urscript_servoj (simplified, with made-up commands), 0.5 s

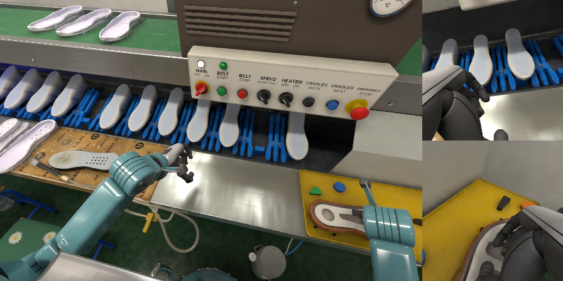R joints -2 12 5 120 -23 -88 94, 414 -405 39, 41 2 -91, 1 -100 -2, 15, tips 17 26 106, 17 68 108, 6 43 73. L joints 5 23 -22 134 8 -77 63, 426 134 110, 15 -48 -87, -95 -31 0, 31, tips 16 -15 107, 16 -78 108, 7 -43 74. Torso joints 290. Base. Head 12 50. Camera 150 16 588, 63 13 -76, 21 -98 0
right: servoj([-0.0292, 0.2129, 0.0847, 2.0923, -0.4041, -1.5351, 1.6376])
right: rq_move(215)
right: set_thumb([0.017, 0.026, 0.106])
right: set_index([0.017, 0.068, 0.108])
right: set_middle([0.006, 0.043, 0.073])
left: servoj([0.0939, 0.4065, -0.3782, 2.3447, 0.1453, -1.3413, 1.0936])
left: rq_move(174)
left: set_thumb([0.016, -0.015, 0.107])
left: set_index([0.016, -0.078, 0.108])
left: set_middle([0.007, -0.043, 0.074])
set_torso([0.290])
set_base([0.000, 0.000, 0.0000])
set_head([0.2110, 0.8715])

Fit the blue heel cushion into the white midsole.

right: servoj([0.3233, 0.2164, -0.1303, 1.7361, -0.4536, -1.6067, 1.7248])
right: rq_move(180)
right: set_thumb([0.016, 0.017, 0.107])
right: set_index([0.017, 0.077, 0.108])
right: set_middle([0.006, 0.043, 0.074])
left: set_middle([0.007, -0.044, 0.073])
